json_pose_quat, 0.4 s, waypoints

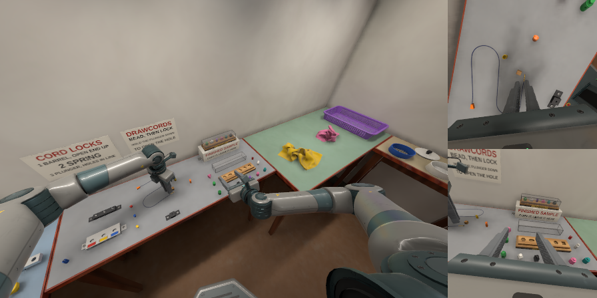R 584 -137 127, 88 23 -42, 25 -97 0, 75. L 626 179 40, 0 0 -100, -67 -75 -1, 13. Base. Camera 138 -18 731, 72 -15 -67, -21 -98 0
{"right": {"position": [0.584, -0.137, 0.127], "rotation": [0.067, -0.836, -0.108, -0.534], "gripper": 0.075}, "left": {"position": [0.626, 0.179, 0.040], "rotation": [0.003, -0.934, 0.356, -0.001], "gripper": 0.013}, "base": [0.000, 0.000, 0.000]}

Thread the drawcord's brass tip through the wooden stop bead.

{"left": {"position": [0.618, 0.184, 0.039], "rotation": [0.001, -0.880, 0.475, -0.001]}, "base": [0.000, 0.000, -0.001]}
